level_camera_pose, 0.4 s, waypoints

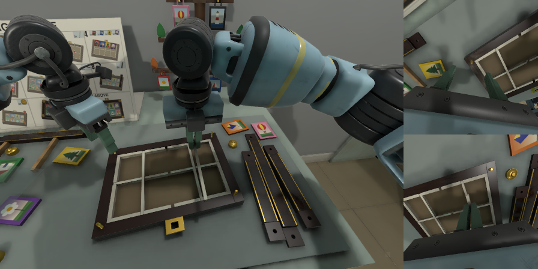R -18 287 264, 0 100 0, 98 0 18, 5. L -239 283 266, 0 100 0, 84 -1 -54, 67. Base. Camera 377, 0 70 71, 100 0 0
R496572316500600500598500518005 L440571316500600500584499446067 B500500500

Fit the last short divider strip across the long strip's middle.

R476578318499600500597501524000 L421571319500600499527499404067
